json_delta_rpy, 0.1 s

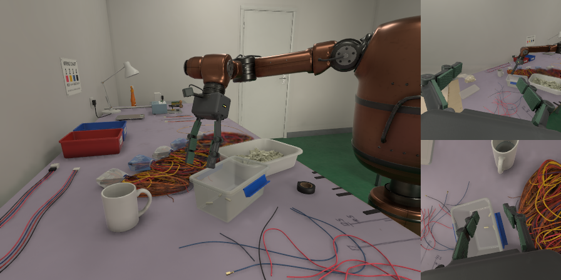R 521 -546 136, 42 2 -91, -15 -99 -8, 69. L 552 104 476, 31 -95 -7, -89 -26 -38, 138. Camera 1030 -198 373, -81 -50 -29, -52 85 -1

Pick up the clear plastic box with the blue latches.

{"right": {"position": {"x": 2.2, "y": 0.5, "z": -5.3}, "grip": 0.24}}
